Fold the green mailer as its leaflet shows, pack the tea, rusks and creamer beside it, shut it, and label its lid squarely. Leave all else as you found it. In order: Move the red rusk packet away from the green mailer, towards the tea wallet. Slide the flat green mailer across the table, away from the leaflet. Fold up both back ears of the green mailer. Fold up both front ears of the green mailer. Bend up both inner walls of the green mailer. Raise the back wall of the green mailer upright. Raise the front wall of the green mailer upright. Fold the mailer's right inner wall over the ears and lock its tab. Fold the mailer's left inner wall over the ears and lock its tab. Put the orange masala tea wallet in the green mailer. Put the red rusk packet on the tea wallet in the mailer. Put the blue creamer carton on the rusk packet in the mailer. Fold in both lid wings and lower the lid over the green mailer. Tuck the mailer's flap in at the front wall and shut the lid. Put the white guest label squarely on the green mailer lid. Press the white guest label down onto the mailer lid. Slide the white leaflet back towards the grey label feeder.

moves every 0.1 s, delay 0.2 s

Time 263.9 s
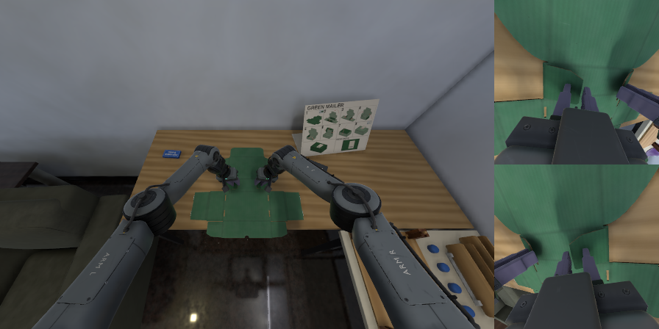C558 R516695347468595506595532500033e566595282 L482695348532595505595468497031e435601281 E500557

R520492467497500494500e540491497 L480493467497500506500
R517499451496500497515 L482499451496500502517
R515502448497500498500 L482502448497500502500
R515505451497500497512 L483505451498500503528
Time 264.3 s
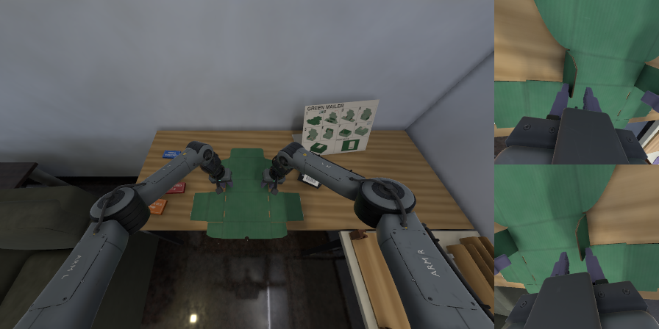C558 R525690335478598503598522499047e582591281 L473690336522597502597478499031e416601278 E500557

R516509454498500496500 L484508454499500504500
R516511454499500496511e526503487 L483511455499501505511
R516511454499500495500e522502488 L483512454499501505500
R517511455500500495500e521504487 L483512455499500505500
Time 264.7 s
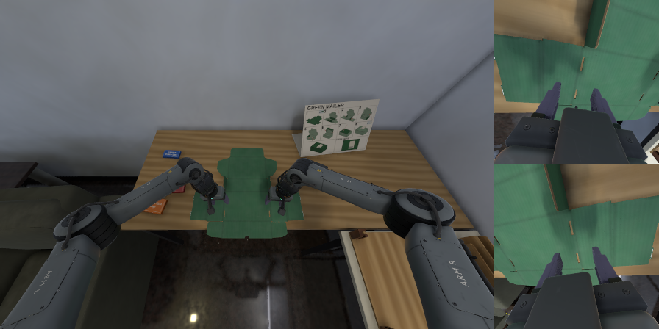C558 R532694313484599501599516498070e597593274 L465694315516599501599484499069e400606269 E500557

R517512455500500495500e519505487 L483511455500500505500
R514509463499500496500 L487509464500500503500
R506505482 L493505482
R501501498
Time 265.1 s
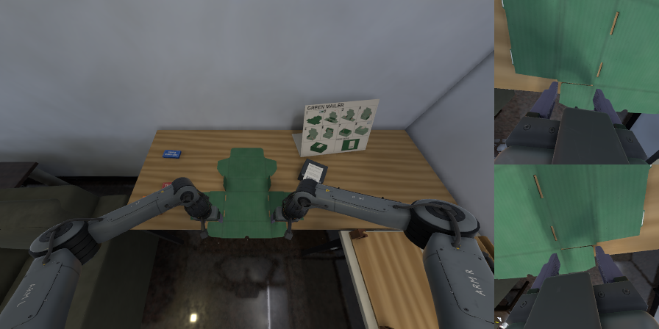C558 R539698294491600501600509498070e605595269 L458698296509600501600491499069e390608261 E500557

hold
hold
hold
R500507500 L501506500500500501500
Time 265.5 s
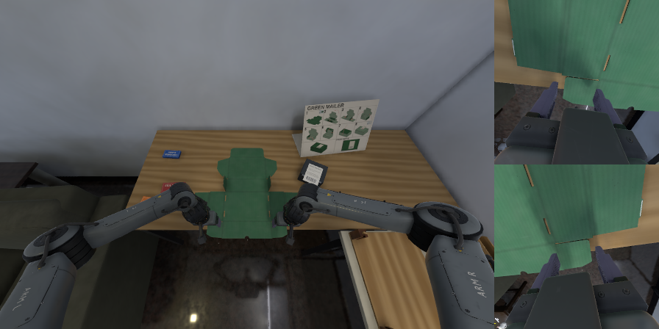C558 R539698294491600500600509498070e606595268 L457699295509600500600491499069e390609260 E500557

R499513501 L503512501
R499515501 L503515500
R498513501500499500500 L503514499
R494508501 L507508499
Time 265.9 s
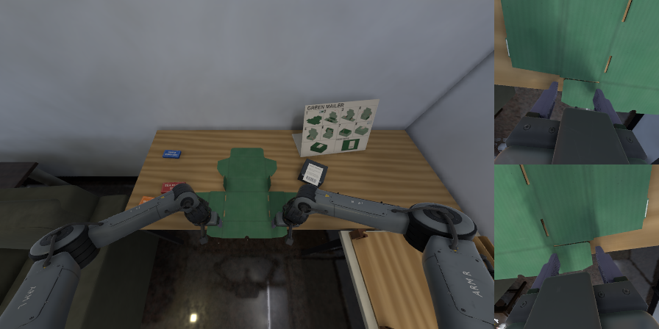C558 R539703294492600500600508498070e604597268 L458703295508600500600492499069e392611260 E500557

R490502500 L511502500
R490501500 L510502500
R494501500 L506501500500499498500
L505501499
